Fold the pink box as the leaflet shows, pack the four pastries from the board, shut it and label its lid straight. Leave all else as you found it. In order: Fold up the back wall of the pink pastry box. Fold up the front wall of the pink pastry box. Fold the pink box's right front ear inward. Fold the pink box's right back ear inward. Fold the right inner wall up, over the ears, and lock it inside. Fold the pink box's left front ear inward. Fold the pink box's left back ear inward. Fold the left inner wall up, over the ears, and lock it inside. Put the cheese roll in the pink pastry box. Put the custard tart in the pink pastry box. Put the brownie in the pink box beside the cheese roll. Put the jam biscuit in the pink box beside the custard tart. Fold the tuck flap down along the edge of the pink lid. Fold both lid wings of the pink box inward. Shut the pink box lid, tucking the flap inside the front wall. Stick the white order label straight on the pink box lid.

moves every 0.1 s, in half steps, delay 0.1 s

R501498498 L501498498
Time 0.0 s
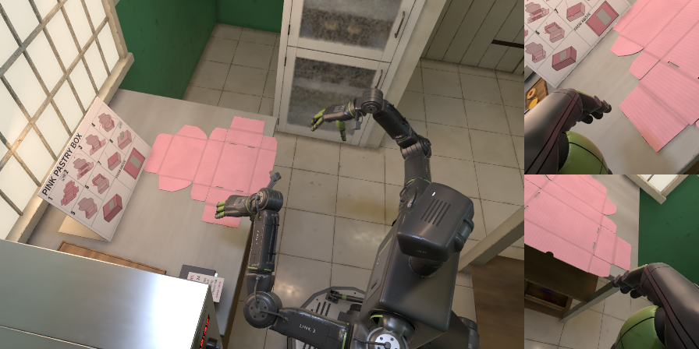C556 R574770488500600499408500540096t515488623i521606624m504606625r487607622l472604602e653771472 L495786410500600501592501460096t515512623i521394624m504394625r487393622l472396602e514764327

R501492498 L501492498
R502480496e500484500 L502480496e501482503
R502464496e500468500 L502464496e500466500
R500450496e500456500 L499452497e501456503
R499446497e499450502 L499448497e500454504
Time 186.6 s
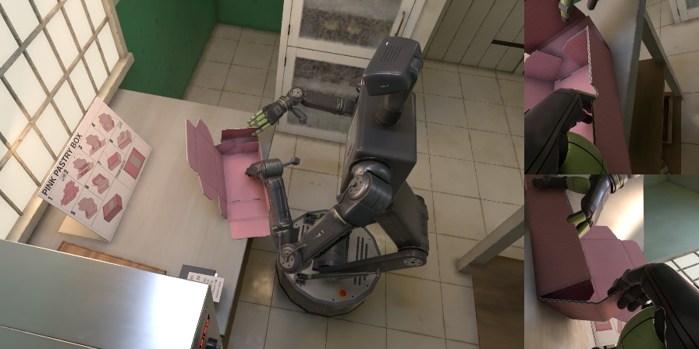C556 R510800516422558477481442421061t515510625i521588625m501582627r487585621l472587609e624794542 L516812459504599489541488409095t515509623i529405627m506392625r487393622l472396603e540787374

R521508556i489479500r501508500 Li499502500m497502501
R510502530r501504500 Li498500500
Ri489470501l499502500 Li497498499m497506502
R501494503i489468501 Li495489498
Ri489467501 Li495487497m497508503
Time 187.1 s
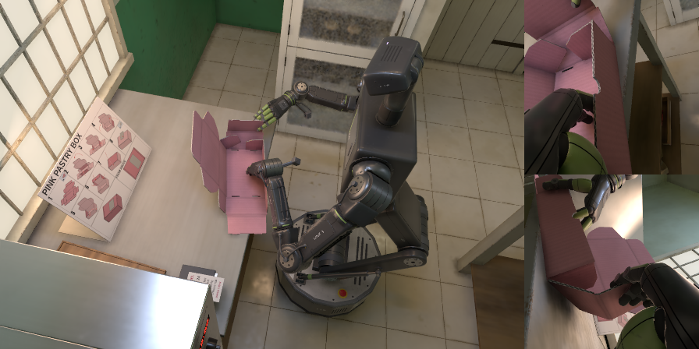C556 R514802524423559477480443420080t515499625i522600624m500588626r487594622l472595607e626793544 L516812460504599489539489408095t514508623i527407627m505389624r487393622l472396603e540787374

Ri489466501l500501500 Li495490497m497509503
Lm497510503
Ri489465500 Lm497511503
Lm498512503
Ri490464500 Lm498512503
Lt499500500m498513503
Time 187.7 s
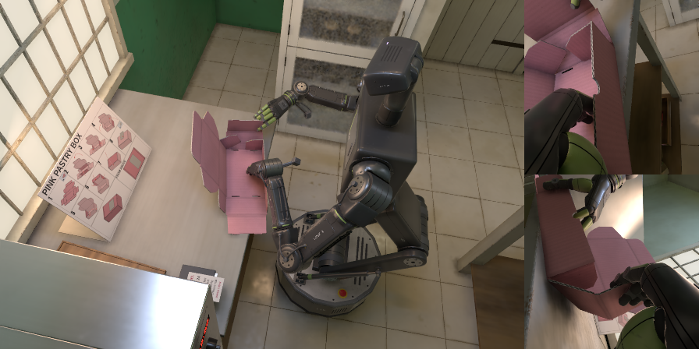C556 R514802524423559477480443420079t515499625i522599624m500588626r487594622l472595607e626793544 L516812460503599489538489408096t514508623i521399626m504390624r487393622l472396603e540787374

Lm498514503
Lm498514503
Ri490464499
hold
Lm499510502
hold
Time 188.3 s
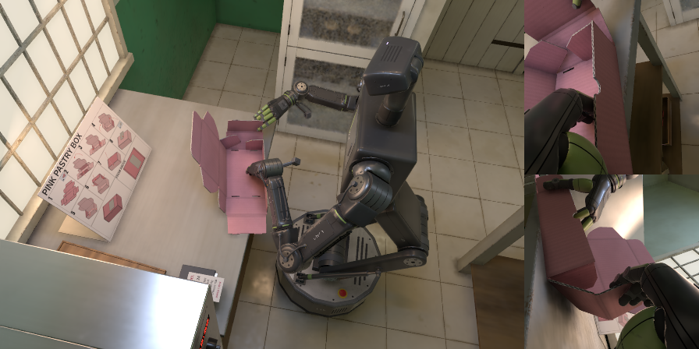C556 R514802524423559477480443420078t515499625i522598624m500588626r487594622l472595607e626793544 L516812460503599489539489408096t515508623i521399626m504395625r487393622l472396603e540787374

hold
hold
Lm500509502
hold
hold
Ri490466500 Lm500508502
hold
hold
hold
hold
Lm500507502
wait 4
Lt498500500
Lm499506502
Lm499506501
Rm522536491
hold
Lm500506502
Ri490465499m522535490
Ri498496501m503505499
Rt501499500i498498501m503502498r501499500
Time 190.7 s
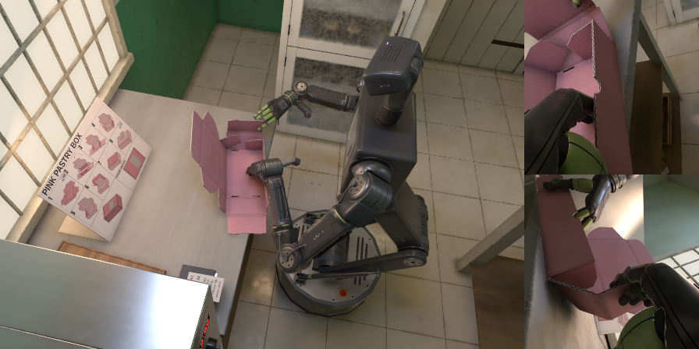C556 R514802524423559477480443420079t515499625i523599624m500587626r487594622l472595607e626793544 L516812460503599489539488409096t515508623i521398626m504394625r487393622l472396603e540787374

Rt500495500i497500502m503483491r501484498l501493503
Rt500491499i494501501m504462470r502456481l503470501 Lm499505502
Rt500491498i494502500m505463457r502449457l507446481 Lt500499500
Rt500494499m502480463r502467450l506453456
Ri497500500m501494479r501489469l502479456 Lm499504501
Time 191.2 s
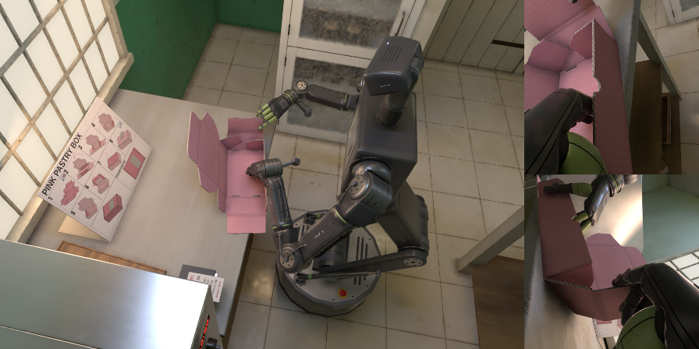C556 R514801525423558475483443420071t515489623i519606624m506545583r489540581l479541588e625793544 L516812460504599489539488409096t514507623i521398625m505395626r487393622l472396603e540787374

Ri496500500m501499491l500497475
Rm500499496r500500498l500502491 Lt501500500m498504501
Rr500501496l501500496
Rl500501497 Lm498503501
Rr500500498
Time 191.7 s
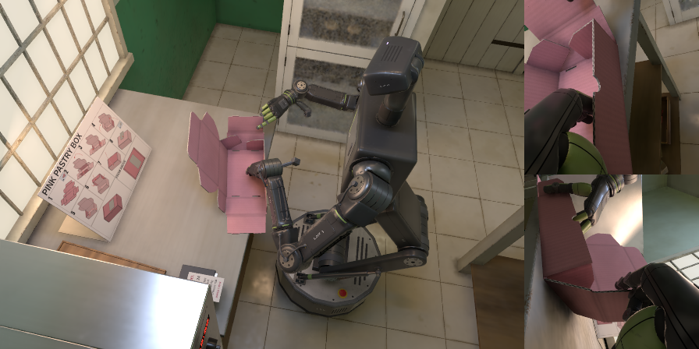C556 R514802524423558475483443420071t515488623i515605624m506544574r490540567l478539560e625793544 L516812460504599489538488408096t515507623i521398625m504394625r487393622l472396603e540787374

Rr500500499
hold
Lt501500500
hold
Lm498503502
hold
hold
Lm498502501
hold
Lt499500500
hold
hold
hold
Lm498502501
hold
Lm498501501
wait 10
Lm499501501
hold
Lm499500501
R503494499
R512478499 L501510494493494496500
R521460499 L503510495493490496500
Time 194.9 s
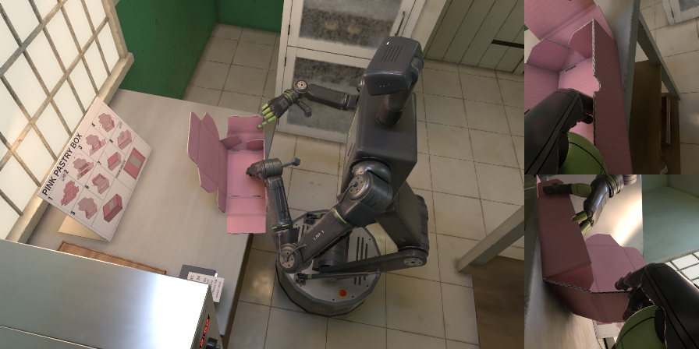C556 R515800524423558475483443420071t515488623i515605624m506544574r490540566l478539560e626793545 L516812460504599489540488409096t516507623i521398625m505394625r487393622l472396603e540787374

R521446499 L504510497496490496500t500502501
R511436501 L502510496496492496500t500503501m497501502
R494424504 Lt500504500
R484426505e478476543 L498510495493498496500m498501501
R487458503 L498512495
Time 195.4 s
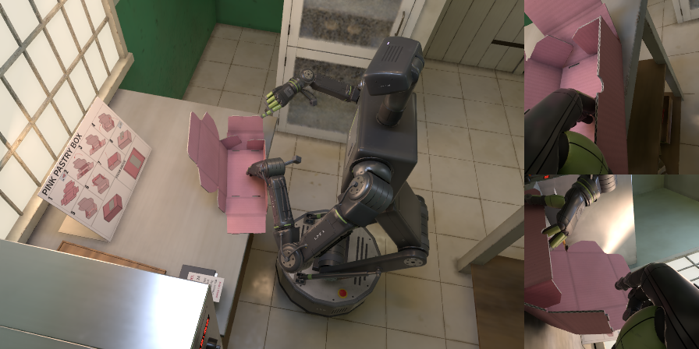C556 R517782526423558475483443420071t515488623i515605624m506544574r490540566l478539560e626787553 L517812460505599489545488411096t516512623i521397625m504394626r487393622l472396603e540788375

R496488500 L499512493
hold
Lm498500501
hold
hold
R497500496
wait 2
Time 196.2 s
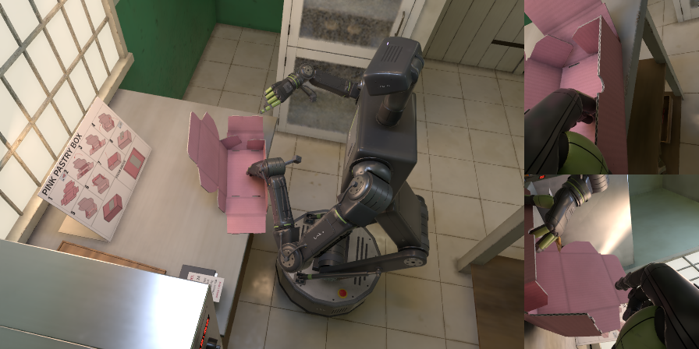C556 R516781526423558475483443420071t515488623i515605624m506544574r490540566l478539560e626786554 L517812460505599489545488411096t516512623i521397625m504394625r487393622l472396603e540788375

R499498497 Lm498500500
Ri501501500m500500502
Ri502501500m500502515r500499505l501499502
Ri504501500m499516537r499505532l502496516 Lt499500500m498500501
Ri505500500m498547546r497529552l498514542
Rm499557533r497564546l493549544
Rm500538513r499560522l492563524
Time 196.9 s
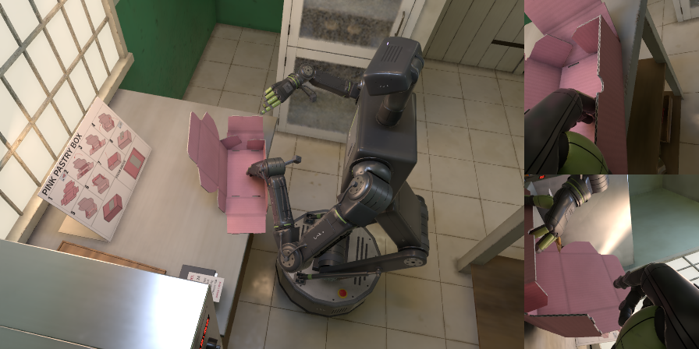C556 R517780525423558475483443420085t515488623i520604625m504573621r488555612l479542593e626786554 L517812460505599489545488411096t515513623i521397625m504393625r487393622l472396603e540788375

Rm500520500l494546502
Rm500509499r501513498l500520495
Ri500503499m500506499r500503499l501506497
R487496498496502491500m500502500l501505498 Lm498501502
R474494498487508478500t500501500m500499500r500499500l500502499 Lt500499500
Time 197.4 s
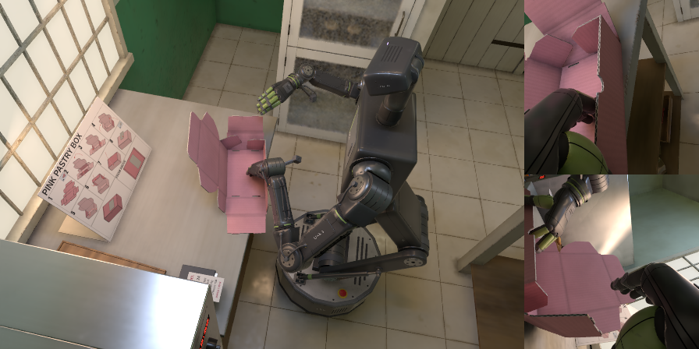C556 R516780525423559475482442420096t515488623i521602626m504605625r488606622l473600605e625786555 L517812460505599489545488411096t515513623i521397625m504393625r487393622l472396603e540788375

R467492499483510471500t500504501i500501500m500498500r500499500
R465492498481510470500t500502501m500498500r500498500
R465492498481510470500 Lt500501500
R465492498481510470500t500501500i500499500m500498500r500498500l500499501
R465492498481512470500
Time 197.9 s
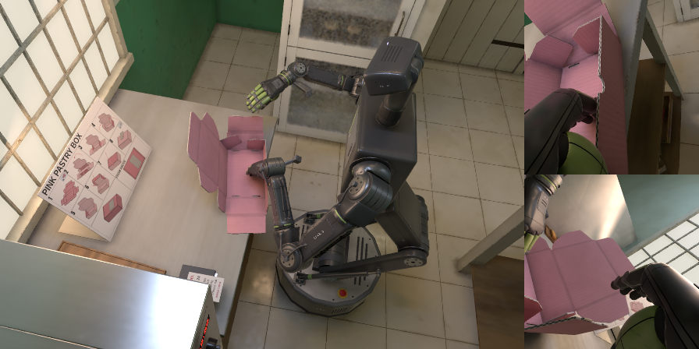C556 R508779525439573469460438433096t515490624i521602625m504604625r488603622l472603603e614780563 L517812460505599489545488411096t515512623i521397625m504394626r487393622l472396603e541788375

R467492499482512469500t500502500i500499500m500498500r500498500
R467492499482510469500t500505502i500498501l500499501 Lm499500500
R465492498481510470500t500502501i500499500m500498500l500501500
R465492498481510470500t500503501i500498500r500499500l500498501 Lt500499500
R467492499481510470500t500498499i500501499m500498500l500499500
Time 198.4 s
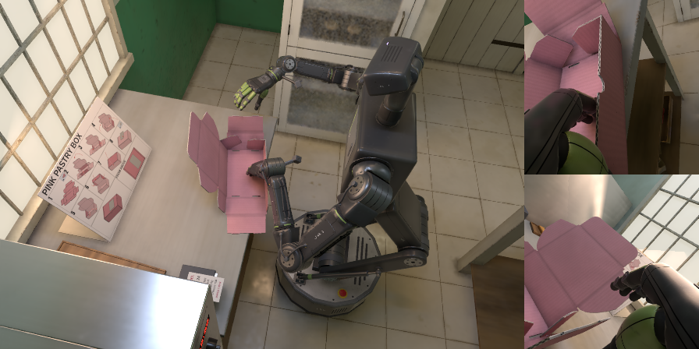C556 R500778525458582461436443449090t515495625i521599626m504601625r488601622l472601604e602775567 L517812460505599489545488411096t515513623i521397625m504394625r487393622l472396603e541788375

R467494499483512471500t500500499i500502498r500498500l500498501
R467494499483512471500t500501499m500498500r500497500l500501500 Lm498500501
R467492499481510470500
R467492499481510470500t500502500m500498500r500498500l500499501
R467494499481510470500l500497502
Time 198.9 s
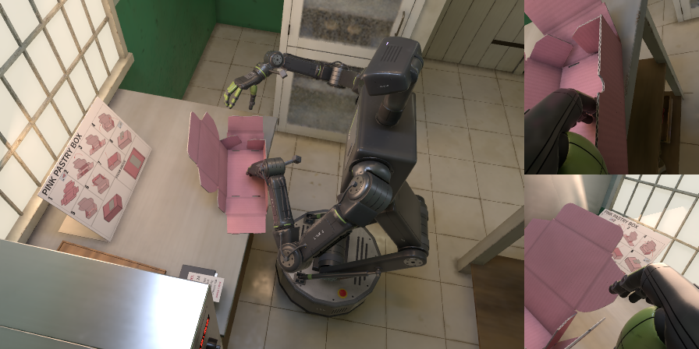C556 R491776525478583449417457465086t515496624i520595627m504598625r488598622l472600605e589772566 L517812460505599489545488411096t516512623i521397625m504394625r487393622l472396603e541788375

R467496499483510471500t500504500i501507498r500498500l500497502
R467496499483510471500t500513501i500502499m500496500
R467494499481512470500t500502500i500503498m500497500r500498500l500498501
R467494499481512470500t500498500 Lm498500502
R467494499483510471500t500496499i501502498m500499500r499498500
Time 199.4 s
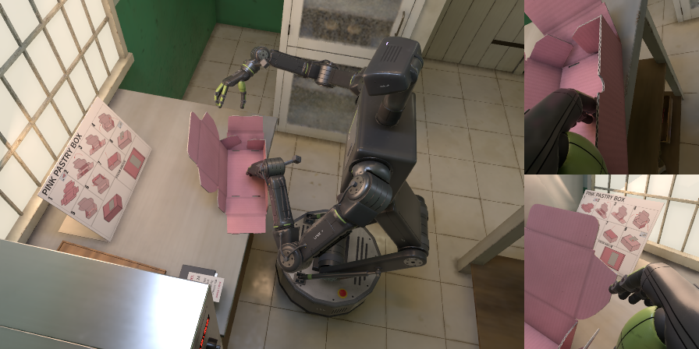C556 R483775524496576436405478480076t515503625i520595627m504595625r488596622l472596606e577769564 L517812460505599489545488411096t515512623i521397625m504394625r487393622l472396603e541788375

R469496500483510471500t500502500i501506498
R470496498483510471500t500501500i500506498m500498500r500499500l500499500 Lm498499501
R470496498481510470500i500498499r500498500l500498501
R467496499481510470500t499500500i500496500m500498500r500497500l500498501
R468496497483510471500t500501500i500495500r500498500
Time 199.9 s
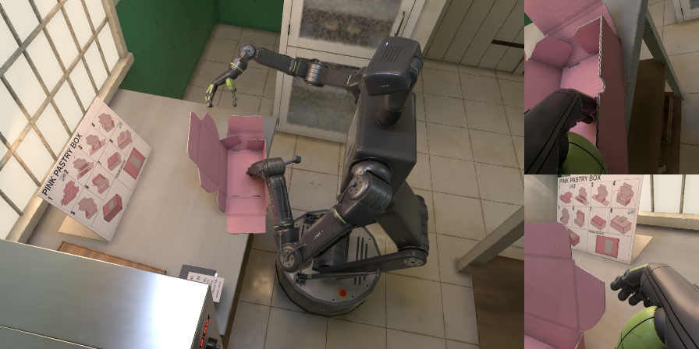C556 R474774524510563423401503490078t515502624i521597626m504593625r487593622l472594607e565764559 L517812460505599489545488411096t515512623i521397625m504394626r487393622l472396603e541788375

R470496498483510471500t500502500i500496500m500498500r500498500l500498501
R471498496481512470500i500496500 Lm497498500
R471500492482512469500i501500500r500498500
R479504471487508473500t500509500i500497500m500497500
R488512444488506480500t500501500i500499500m500499500
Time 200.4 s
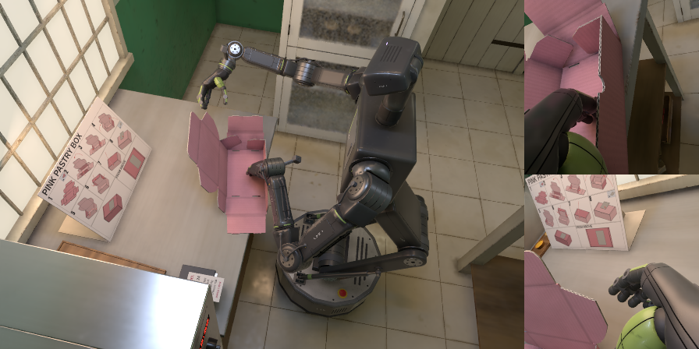C556 R466773522517545412405531497073t515504624i521593626m504591625r487590622l472592608e554758552 L517812460505599489544488411096t515512623i521396625m504394625r487393622l472396603e541788375

R500520421493506487500i500497500
R511524407
R529512430501500507500e536542505
R549496469500500518500e557538529
R562486493499500524500
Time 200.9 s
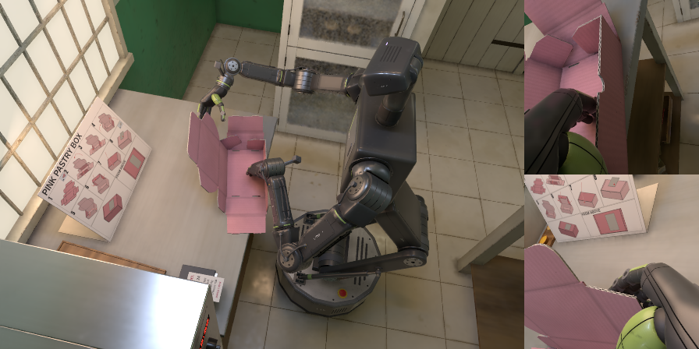C556 R469778503516540410406534498070t515505624i521590626m504590625r487590622l472592608e561768552 L517812460505599489544488411096t515512623i521396625m504393625r487393622l472396603e541788375

R564484499498498526500
R559488499498498526500
R555494499499500529500
R552500499500500531500
R550504499499498533500l501499500
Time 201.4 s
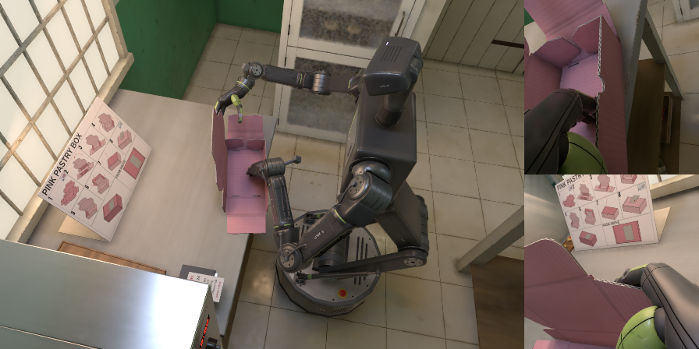C556 R485775503505543410400509498070t515505624i521590626m504590625r487590622l472592608e581777558 L517812460505599489544488411096t515512623i521396625m504394625r487393622l472396603e541788375

R548508498499498529500
R547510499499500524500
R547510499500500518500
R546512498500498513500l500501500
R532508498498498508500
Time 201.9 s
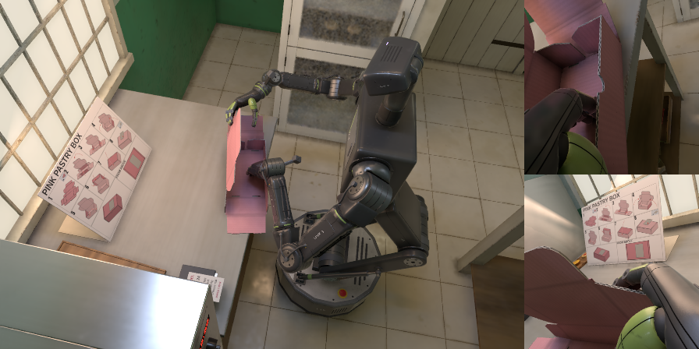C556 R498778504495543410401485498070t515505624i521590626m504590625r487591622l473591608e597783559 L517812460505599489544488411096t515512623i521396625m504394625r487393622l472396603e541788375

Rm499498501l500499500
Rl500498501
Rr501497500
Rm500497500
Rr501497500
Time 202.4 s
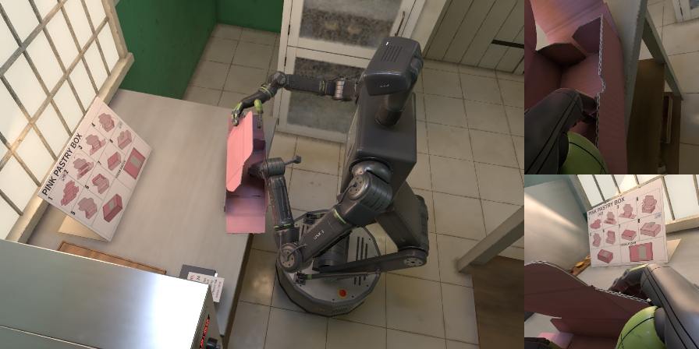C556 R501779504494542409402482498070t515505624i521590626m503590626r487591621l472591608e599784558 L517812460505599489544488411096t515512623i521396625m504394625r487393622l472396603e541788375

Rr500497500 Lm498498501
R499500497501500498500m501498500r500497500
R479496498501500494500m501498499r500497500l501500500
R450490501500500487500r500497500
R430486505499500484500l500501500 Lm498499501
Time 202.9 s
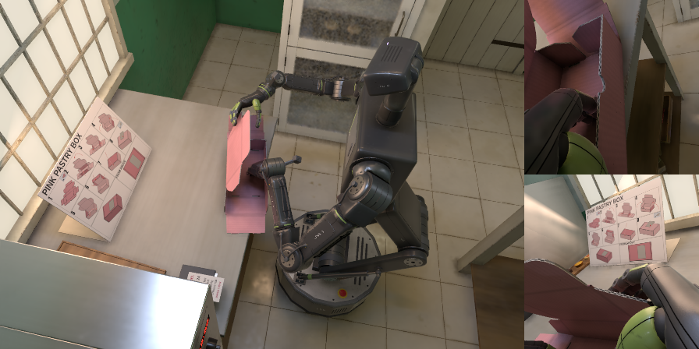C556 R496778504497542409401487498069t515505624i521590626m504588625r488589621l473591608e593783558 L517812460505599489545488411096t515512623i521396625m504393625r487393622l472396603e541788375

R427484508501500485500
R442482531502500487500m500501500r500501500
R463480564502502492500r500502500
R480478588
R492478599502500501500
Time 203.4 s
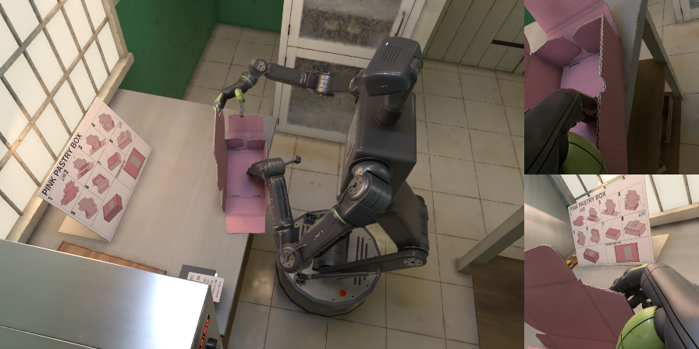C556 R483773517500543410400496498070t515505624i521590626m504589625r488589621l473591609e579776559 L517812460505599489544488411096t516512623i521396625m504394626r487393622l472396603e541788375

R500486583508496511500
R507496557515492523500
R511502532520490528500
R513508518521490529500 Lm498498500
R512510511520490531500 Lt499500499
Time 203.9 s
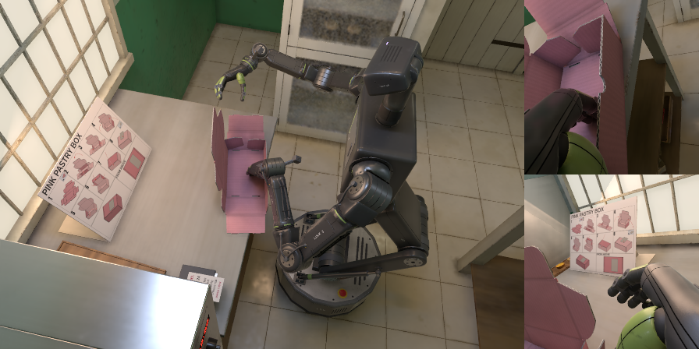C556 R484773532497554416403478489070t515504624i521590626m504589625r488590621l473591609e580773562 L517812460505599489545488411096t516512623i521396625m504394626r487393622l472396603e541788375

R512508506520490531500
R513510505521490529500
R512510506521490529500 Lt499499500
R512512506521488529500 Lt500498501
R512510506520488531500 Lt500500501
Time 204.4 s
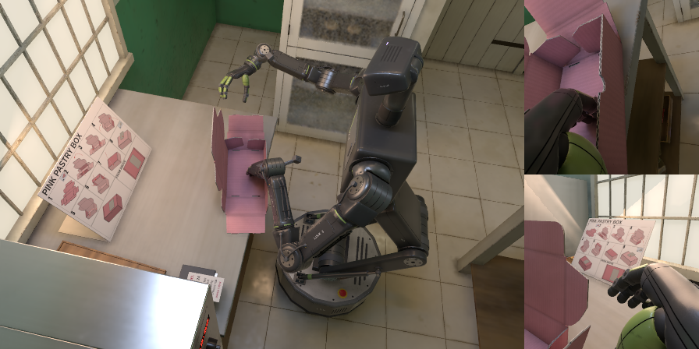C556 R488777535487568428415455473070t515504624i521590626m504589625r488590621l473591609e583775561 L517812460505599489545488411096t515511622i521396625m504393625r487393622l472396603e541788375

R513510505519490530500
R515510505520490528500e517504502 Lt501501500
R514512507521490529500e516504504
R512512506521490529500 Lm498499501
R513512505521490529500
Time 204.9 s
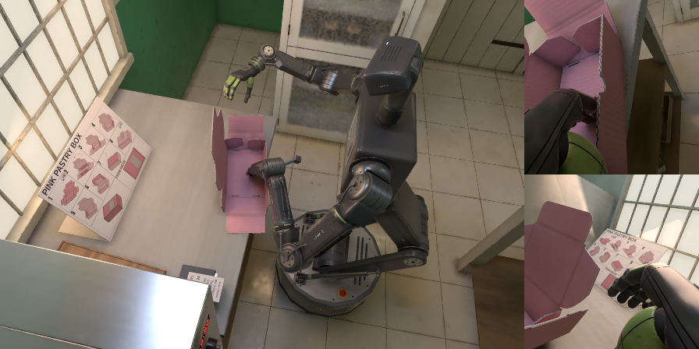C556 R491781538473575440433440455070t515504624i521590626m504589625r488590621l473591609e587778561 L517812460505599489545488411096t516512623i521396625m504393625r487393622l472396603e541788375

R514510507520488531500
R514512507519488530500 Lt499500500
R512512506520490528500
R510508503515494519500
hold
